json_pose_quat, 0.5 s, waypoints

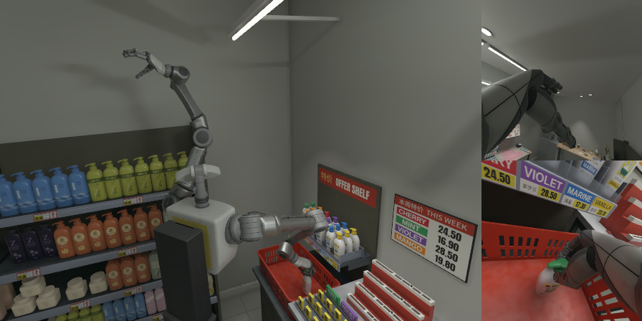R 559 -331 769, 22 -2 -97, 29 -95 9, 18, tips 16 33 134, 25 67 135, 6 67 135, -11 43 68. L 61 357 2043, -63 76 -17, 57 29 -77, 104, tips 9 10 133, 25 -112 135, 6 -113 135, -11 -113 131. Base. Camera -729 -760 1855, 81 54 -25, 54 -84 -7
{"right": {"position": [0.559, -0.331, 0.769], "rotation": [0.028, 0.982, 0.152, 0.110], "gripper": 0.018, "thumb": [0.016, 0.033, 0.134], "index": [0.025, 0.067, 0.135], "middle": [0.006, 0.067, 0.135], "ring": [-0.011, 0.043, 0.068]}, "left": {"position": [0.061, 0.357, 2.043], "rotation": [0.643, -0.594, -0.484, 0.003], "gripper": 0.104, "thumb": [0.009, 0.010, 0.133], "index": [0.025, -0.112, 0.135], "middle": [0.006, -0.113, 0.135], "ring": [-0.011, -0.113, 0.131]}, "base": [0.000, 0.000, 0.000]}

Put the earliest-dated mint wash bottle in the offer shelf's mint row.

{"right": {"position": [0.560, -0.330, 0.788], "rotation": [0.029, 0.981, 0.153, 0.112], "gripper": 0.003, "thumb": [0.018, 0.056, 0.126], "index": [0.023, 0.055, 0.131], "middle": [0.006, 0.057, 0.131], "ring": [-0.011, 0.044, 0.062]}, "left": {"position": [0.060, 0.357, 2.043], "rotation": [0.643, -0.594, -0.484, 0.004]}}
